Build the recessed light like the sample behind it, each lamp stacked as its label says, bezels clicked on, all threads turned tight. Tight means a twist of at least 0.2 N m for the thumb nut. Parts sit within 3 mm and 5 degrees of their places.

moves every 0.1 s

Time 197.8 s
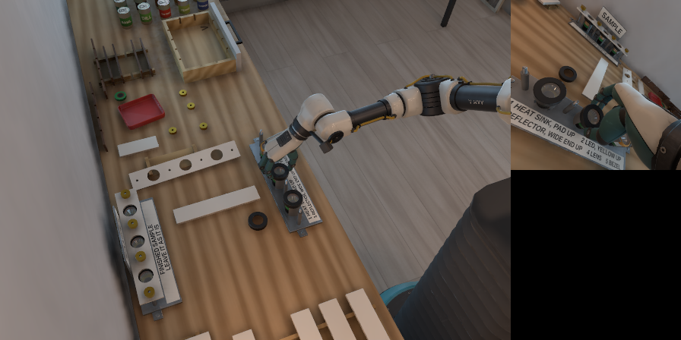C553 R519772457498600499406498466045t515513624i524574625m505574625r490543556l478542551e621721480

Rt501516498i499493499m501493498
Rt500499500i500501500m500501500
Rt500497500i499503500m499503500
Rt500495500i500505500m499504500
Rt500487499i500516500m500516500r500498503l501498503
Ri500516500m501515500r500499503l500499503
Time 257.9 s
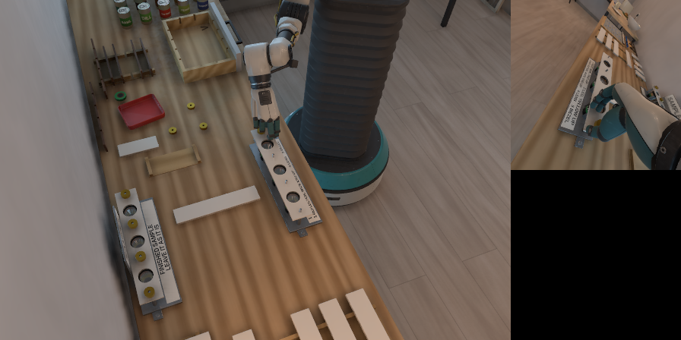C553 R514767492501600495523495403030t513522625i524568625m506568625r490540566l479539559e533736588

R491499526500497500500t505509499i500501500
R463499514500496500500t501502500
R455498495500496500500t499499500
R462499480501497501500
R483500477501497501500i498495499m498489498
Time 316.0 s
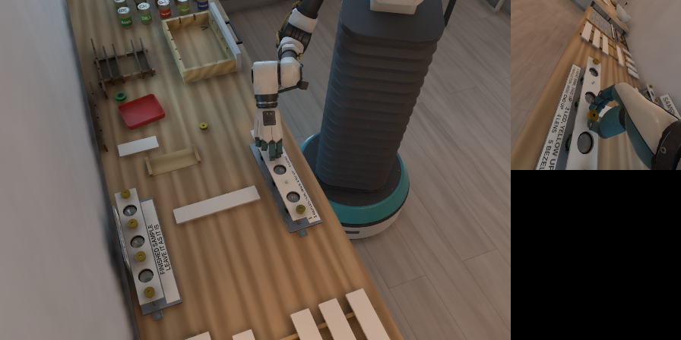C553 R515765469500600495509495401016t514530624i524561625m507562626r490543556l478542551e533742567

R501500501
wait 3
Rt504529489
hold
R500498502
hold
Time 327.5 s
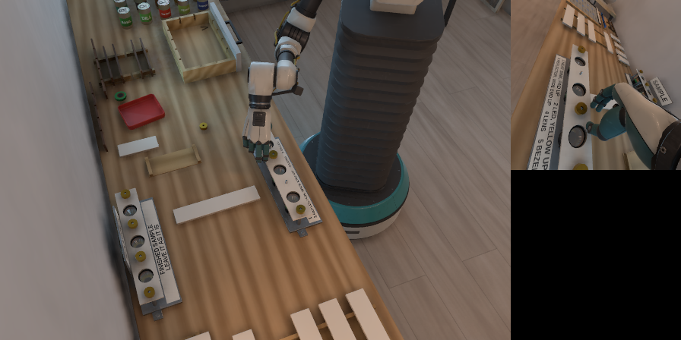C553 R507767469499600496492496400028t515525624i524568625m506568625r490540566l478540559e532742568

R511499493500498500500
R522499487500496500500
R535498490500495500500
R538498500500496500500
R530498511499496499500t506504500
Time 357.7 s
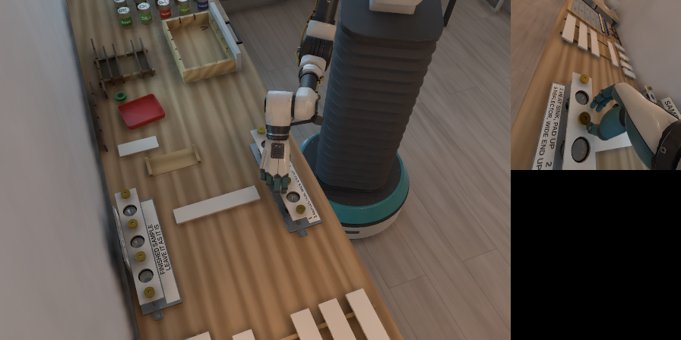C553 R521767441499600496494496400030t508523624i524568626m506568625r490541566l478539560e549734540

R548498507500496500500m500501500
R534498522499496499500t513507500
R503498528499497500500t509508499
R470499523500496500500t502502500
R455499509500496500500t499500500
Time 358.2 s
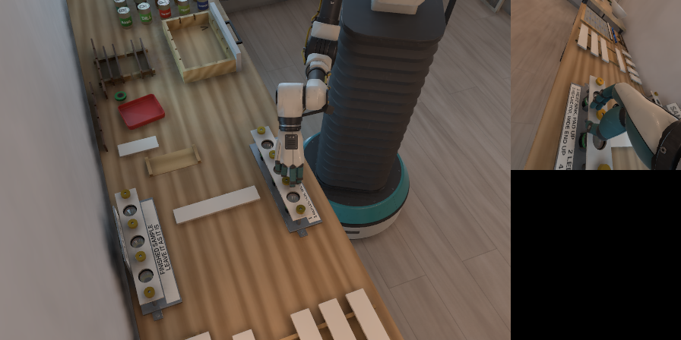C553 R527767449501600495502495400032t516526624i523568626m508578627r490541566l478539560e553740548

R456499492501496501500i500501500
R475500483501497501500i499497499m498488497
R501498480500497500500i498492498m500496499
R526497487500496500500i500498499m500499500
R540497498500496500500m500501501
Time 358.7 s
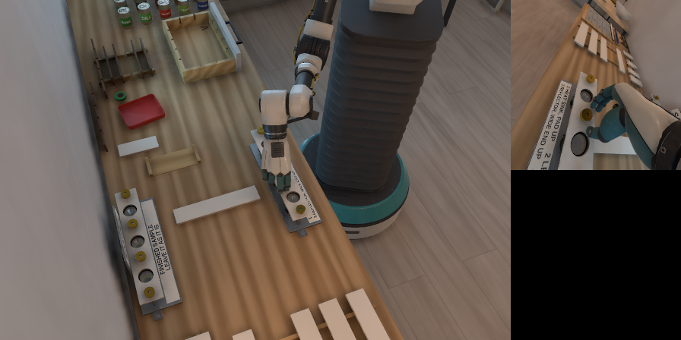C553 R522767443500600497508497400036t510516625i524568625m506567625r490541566l478539560e546734541

R539497507499496500500t505509499
R524498515499496500500t506511499i500501501m500501500
R498499517500496500500t502503500
R474499512500496500500
R464498501500496500500t499499500
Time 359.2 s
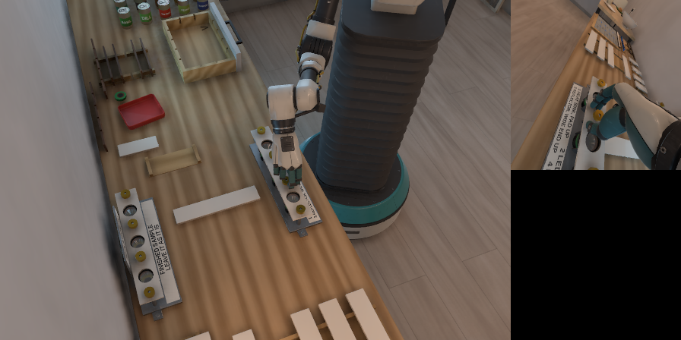C553 R525767448501600495516495401030t516526624i524569626m507574627r490541566l478539560e548738546

R465499490500497500500
R475498487500498500500i499497499m500494499
R489498491i499495499m500499500
R499497497i500499499
hold
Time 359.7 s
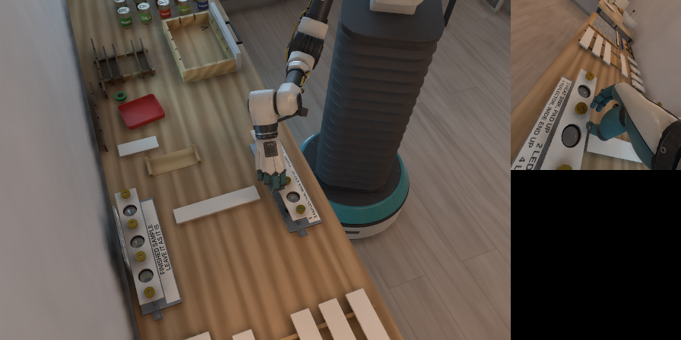C553 R516767444501600496518496402027t515526624i524568625m506568625r490541566l478539560e541732541

hold
R513499496500498500500
R524499493500496500500i500500501
R536498499500495500500
R537497510500496501500
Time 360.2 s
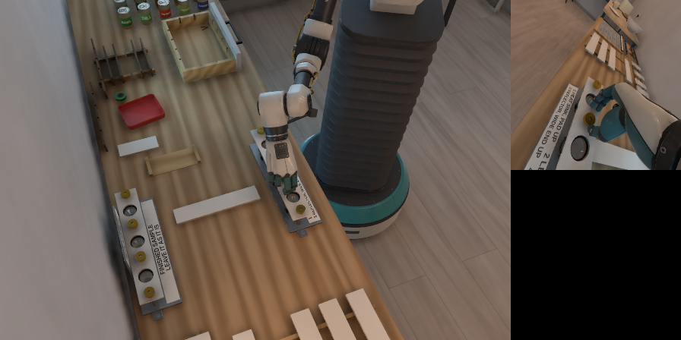C553 R525767443501600496523496403033t509520624i524568626m506568625r490541566l478539560e545733540

R527498518500496500500t506504500
R508498519500496500500t506506500
R482499512500496500500t501502500
R466499501500496499500
R465498488500496500500t499499500
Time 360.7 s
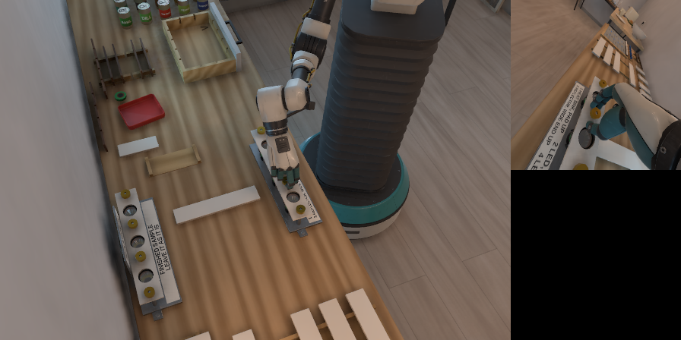C553 R522767447502600496530495405030t515526624i525571626m507572626r490541566l478539560e543735545

R475498483500497500500m499494498
R499498492500496500500i499495499
R521498503500496500500
R524499508
hold
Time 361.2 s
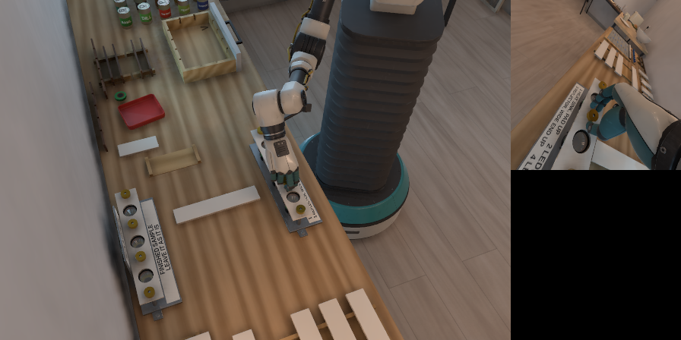C553 R524767446502600496535496406027t515525624i524568626m506568625r490541566l478539560e542733541

hold
hold
hold
hold
Rt500504500i500495500m500496501
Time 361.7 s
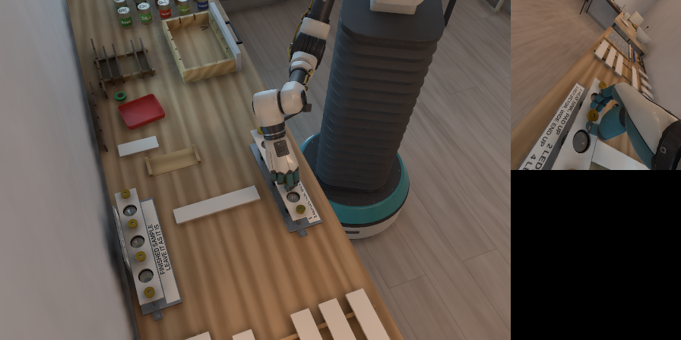C553 R524767445502600496535496406027t515525624i524568626m506568625r490541566l478539560e542733541

R502499501
Rt500504500i500494500m500496500
R502499501t499500500i500499500
Rt502519494i498491497m500491496r500500499l501500498
Rt505537483i497482492m499482491r500500497
Rt507548472i496475488m499476487l501500497
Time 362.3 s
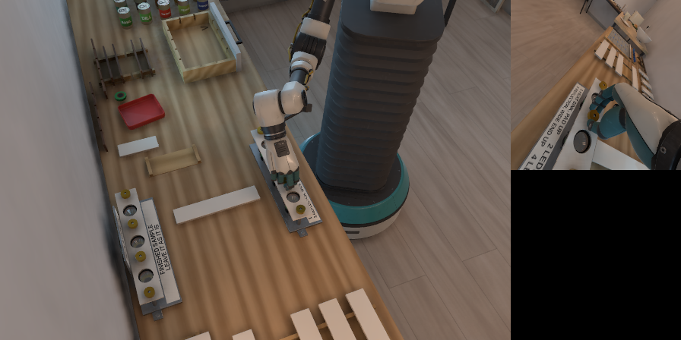C553 R524767446502600496535496406016t515531623i524562625m505563625r490541564l479539558e542733541

Rr500500497
Ri495476489m500476487r500500497l501500497
Rt506543475i494479491m501476488r500500497
Rt505539479i494482492m501478489r500500497l500500498
Rt504534484i496484494m500482492r500500497l500500498
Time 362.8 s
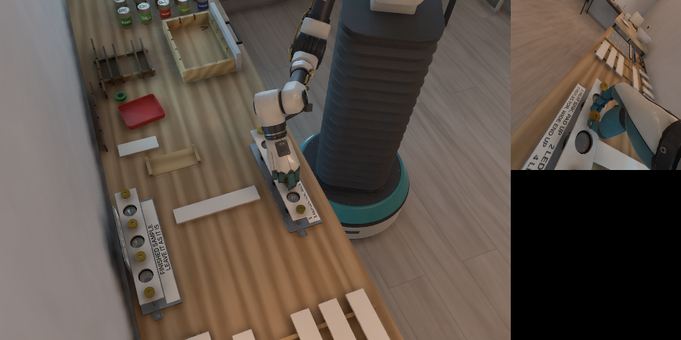C553 R524767446502600496535496406015t515531623i522560625m509564625r491540560l479539555e543733542

Rt503529488i500486495m498484493l500500498
Rt502524491i499490496m497487494r500501497l500501498
R500498500500502501500t501519494i498494498m498489496l500501498
R500498500500514501500t501516495i499495498m499491496
R500498500500527501500m499490496r499501499l500501499
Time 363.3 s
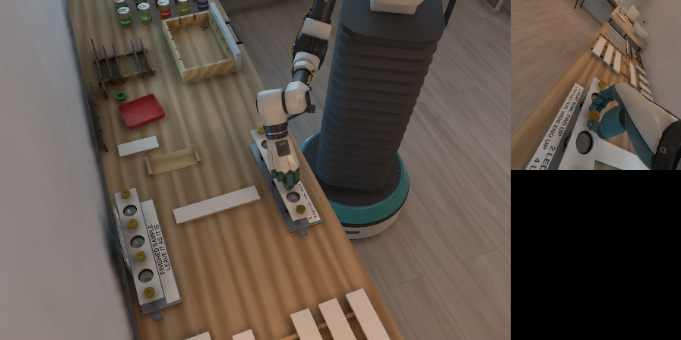C553 R524767446501600497529496404017t515530624i524560625m506564625r491541557l479540552e544734542

R500498500499534500500t503521493i499492498m500488495
R499498500499536501500t506528489i498490496m499483492r499502499
R498498500500537501500t509533486i497488496m499480491l500501500
R498498500500538501500
R499498500500537501500t512531487i497488495m499481491
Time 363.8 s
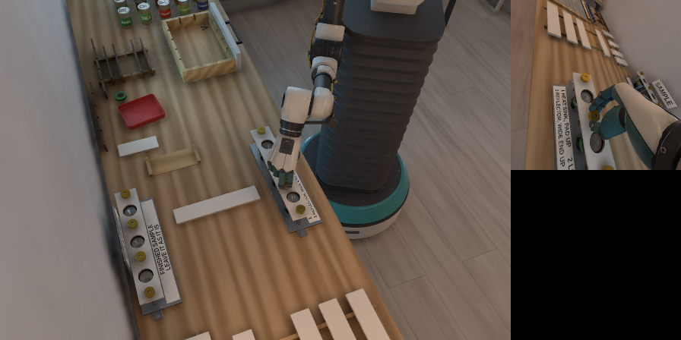C553 R524767445499600496465496406016t509531623i524560625m507564625r490543556l478542551e557738544

R500498501500537501500t511530488m499483492
R499498501500537501500t514527490i498490496m499485493
R499498501500536501500t514525491i498491497m499486494
R499498502500536501500t515523492i498493497
R498498503501537501500t509521492i498495498
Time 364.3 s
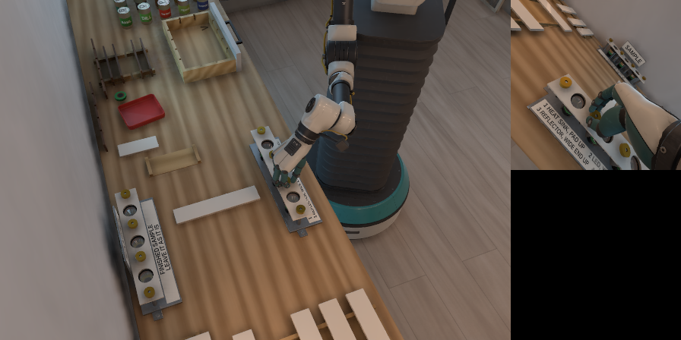C553 R525767444497600497418496443007t523538622i523556623m507566626r490543556l478542551e567735538

R498498504501537501500t500516494m498483492
R498498506501535501500t494513495i499493498m498484494
R500499507501523500500t493510496
Ri499493498
R501500508502503500500t493504499
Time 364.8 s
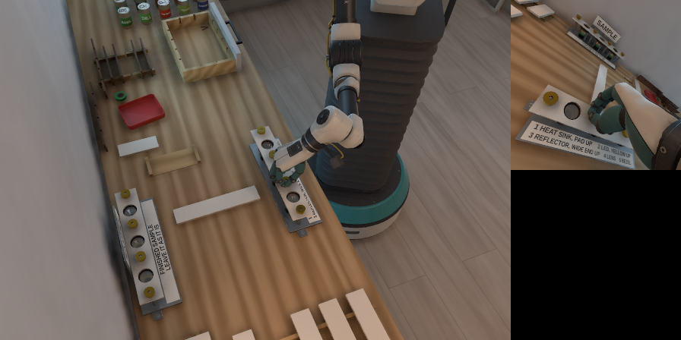C553 R524767443496600497403495478000t525549618i523553623m506563626r490543556l478542551e569727529

Rt492499501i499498499m500489496
Rt492495503i499500500m500491497
Rt491492504i500501501m500493498
R502501508t491491504i500502501m500494498r500500501
Rt490485504i501506501m500499498r500498503l500499501
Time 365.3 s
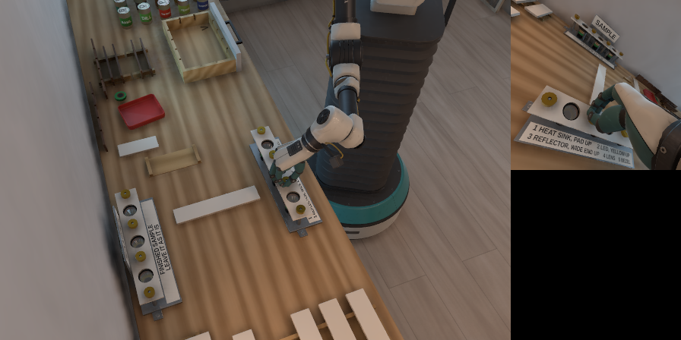C553 R523766444495600498402495479000t526547619i523557625m507563626r490543556l478542551e568727529

Rt489478505i501512501m500506499r500499505l501499504
Rt489476505i501513500m499508499r500498506l501498505
Rt487474505i500509500m500508500
Rt485472505m500503500r500500502
Rt483471504r500500502l500500502
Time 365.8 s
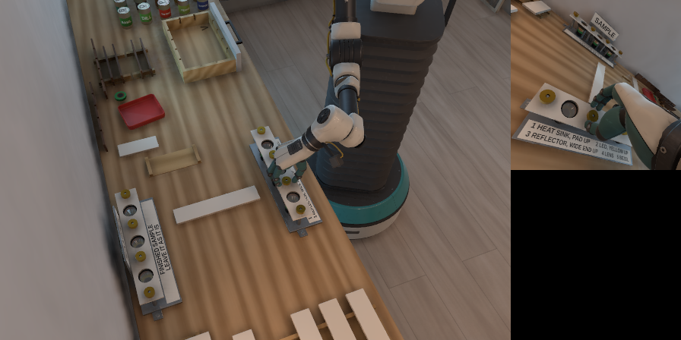C553 R524767446496600499402496479034t515521625i524570625m506571625r490541563l479540556e569727529

Rt491488500r500500502
R501498500500488500500t500503500r500500502l500500502
R501497500500467500500t504509500r500500502
R501497502500451500500
R500496503500444500500t502505500l501500501
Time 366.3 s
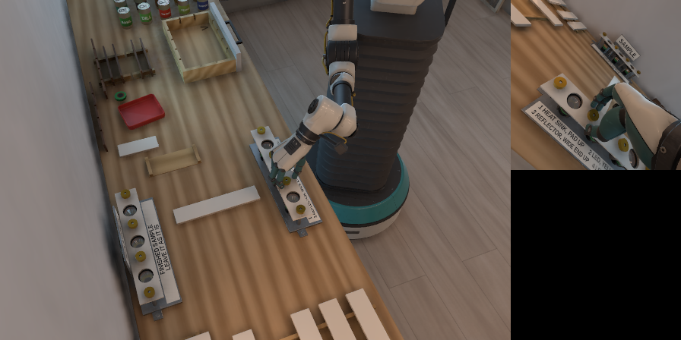C553 R524767445497600498422496438033t514522625i524570625m506570625r490541566l478540559e567734536

R500497502499443500500t501502500
R500498501499443500500l500499501
R501498500500443500500
R501498500500442500500
R502499500500442499500
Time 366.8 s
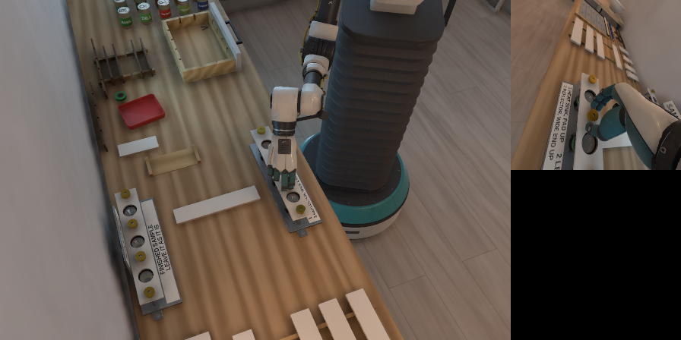C553 R524767446499600496507496400032t515523625i524570625m506570625r490541566l478539560e551737544

R501499501499458499500
R501498501499479499500
hold
hold
hold
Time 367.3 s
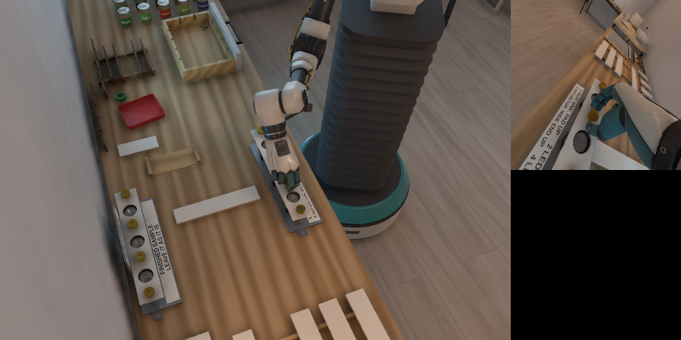C553 R524767445501600495535495406032t515523625i524570625m506570625r490541566l478539560e543733542

Rt500506500i500496500m500495500
hold
R501499501i500496500m500495500
Rt500505500i500496500m500495500
Rt500500499i500496500m500495500
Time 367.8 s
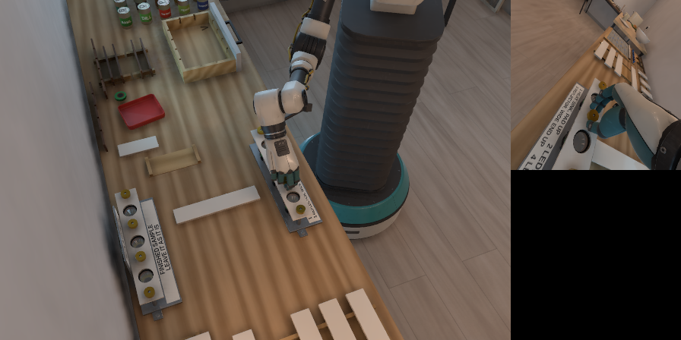C553 R524767446501600495535495406021t515528625i524565625m506565626r490541566l478539560e542733542

R501500500i500496500m499500500
Rt501515496i499495499m499494497r500500499l501500499
R501499501t503534487i498487495m499485493r500500497l501501497
Rt506549474i497479491m499477488
R501499500500500500500t507548472i497477489m499477487r500500497l501500497
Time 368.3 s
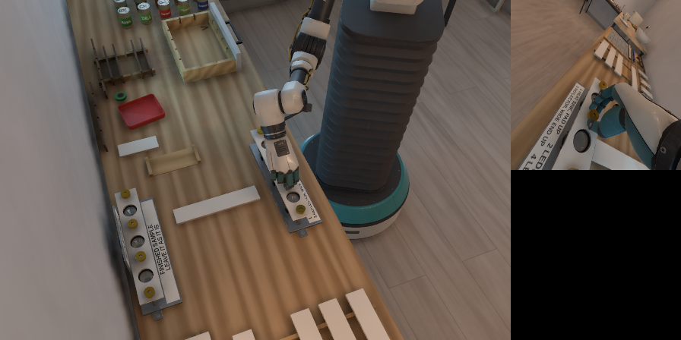C553 R523767446501600496535495406016t516531624i525562625m507563625r490541563l479540557e542733542

Rt506546474i496477490m499476488r500500497l501500498
Rt505543476i494480491m497479489l501500498
Rt504537482i492488495m498482492r500500497l500500498
Rt504530488i495490497m503486494l500500498
R500498498t504524491i496492497m506488495r500501497l500500498
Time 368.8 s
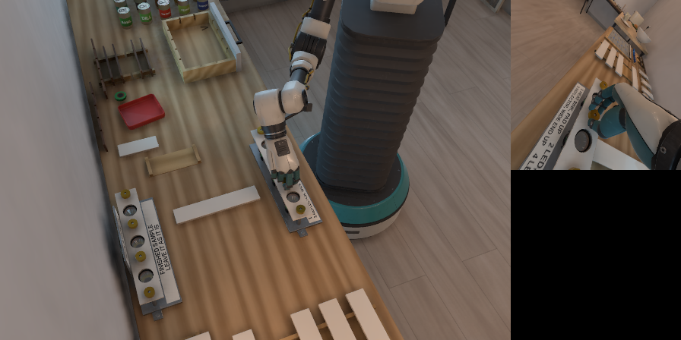C553 R524767446501600496535496406014t514532624i525561625m502563625r490540560l479539554e542733542

Rt504521492i497492497m503489495l500501498
Rt503518494i497493497m501491496r500501498l500501498
Rt501516495i498493498m500493497r500501498
R502498500500504500500t501519494i498491497m500491496l500501499
R502499500500516500500t502527490i497487496m500487495r500501499
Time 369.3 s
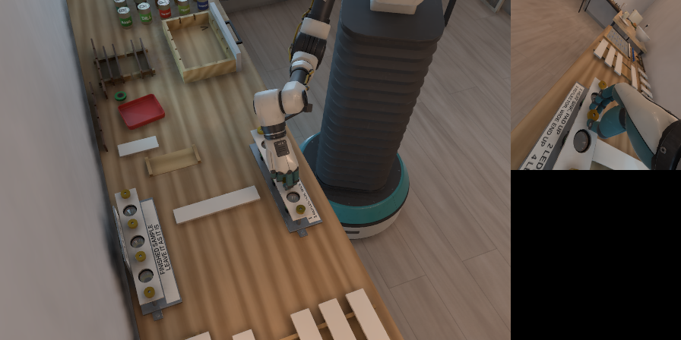C553 R524767446501600496531496405017t515531624i524562625m505563625r490542557l478541551e543733542

R502499500500528500500t503532486i497485494m500485493r499501499l500501499
R502499500500535500500t505533486i497485494
R501499500499536500500
R500498500499537501500t510532487i498487495m500483492
R500498501500537501500t513531487i498489496
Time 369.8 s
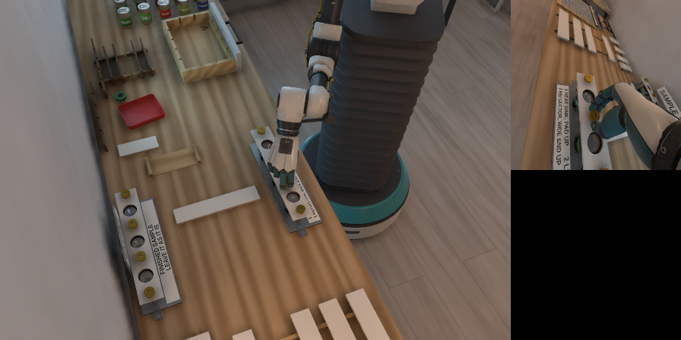C553 R524767445499600496475496403015t506532623i525560624m507564625r490543556l478542551e554738544

R500498501500537501500t516528489i497490496m499483492
R502498501500537500500t516525491i497490496m498486494
R503498501500537500500t517522493i497490497m498488495
R502498501500537500500t517522492
R504498499500536500500t516520493i497488496m499492496
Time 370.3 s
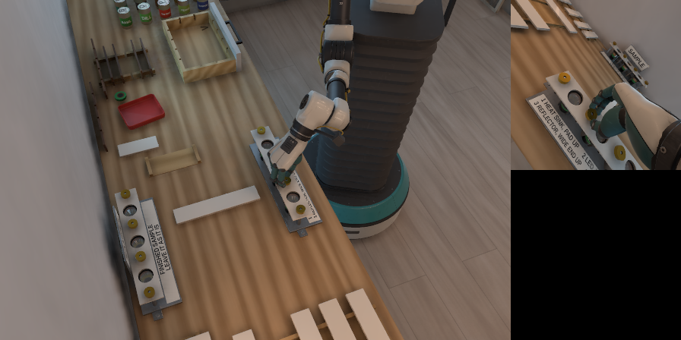C553 R523767447497600497423496436011t509534623i524564625m506557623r490543556l478542551e565736540

R505498498500532501500t516517494m499495498
R505497497500520501500t515516495m500499500
Ri498486495
Rt516516495
Rt515514495i498487496
Rt514512496i498490497m500501500
Rt506505499i499496499m499500500
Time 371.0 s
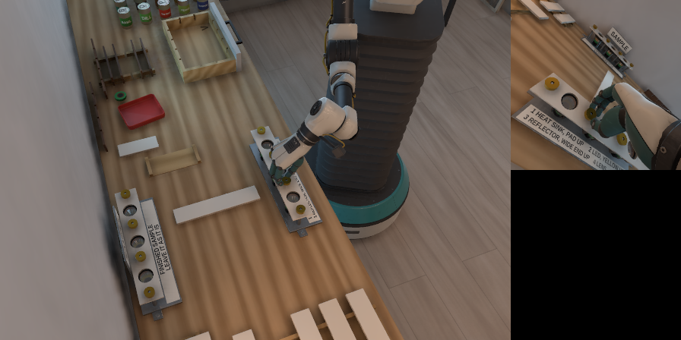C553 R523767447495600499410495456010t509535623i524564625m506557623r490543556l478542551e568733535

Rt500499500i500501500m500501500
Rt500497500i500502500m500502500
Rt502495500i500504500m501504500
Rt505485501i500513500m501515501r500498502l500499501
Rt508478501i500515500m501523501r500498506l501498505
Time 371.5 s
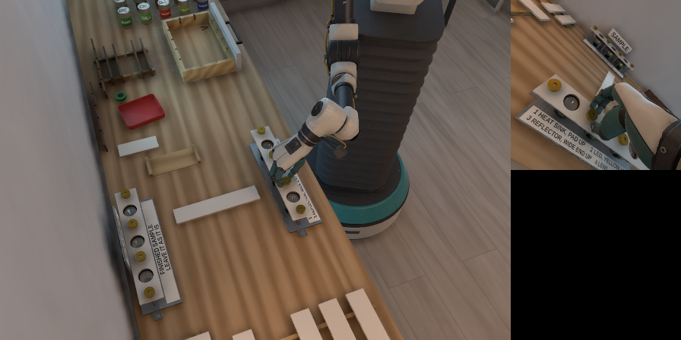C553 R524767446495600498410495456023t509528623i524570626m506564624r490542556l478541551e568732535

Rt506482501i500510500m500524500r500500505l500499504
Rt503492501m500510501r500500503l500500504
Rm500500501r500500502l501499504
Rt501502500r500500502l501499504
R501493501m500497500r500500502l501499503
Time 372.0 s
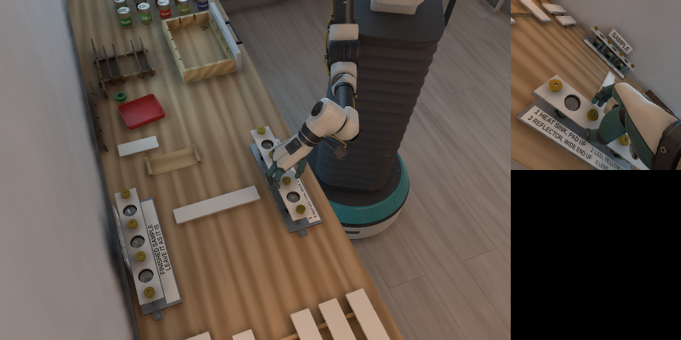C553 R524767446496600498411495456053t514513624i524580626m506582625r490541562l479539558e568732535

R502485501r500500502
R505471501r500500502
R508460503
R515454506r500500502
R522457509r500499501
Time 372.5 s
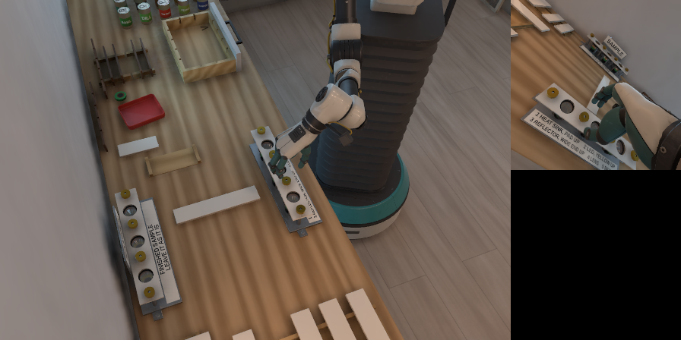C553 R526753447496600498411495456051t515514624i524580626m506580625r490541565l479539559e571730533

R523467509
R517478506
R509488504
R504495502500500499500
hold
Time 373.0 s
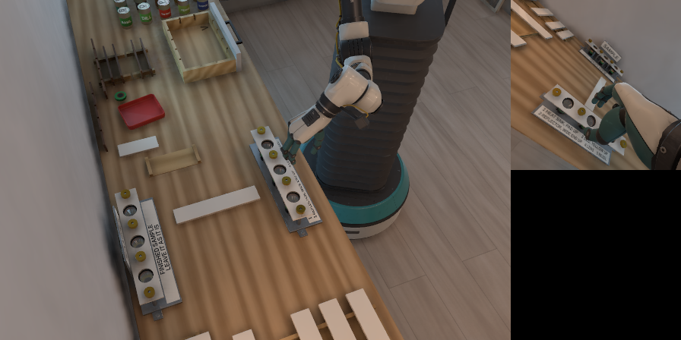C553 R533744449496600498411495456051t515514624i524580626m506580625r490540566l479539559e576729532

hold
hold
hold
hold
hold
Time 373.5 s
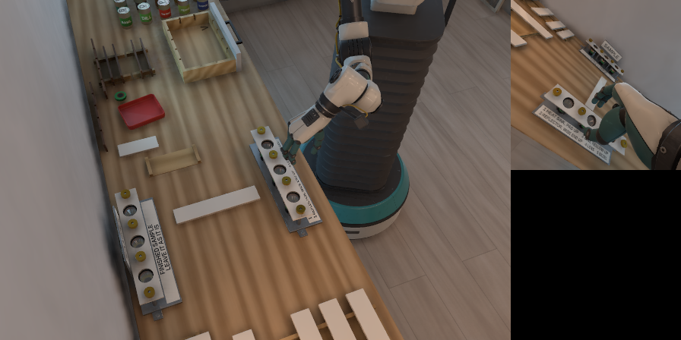C553 R533744449496600498410496456051t515514624i524580626m506580625r490540566l479539559e576729532

hold
hold
hold
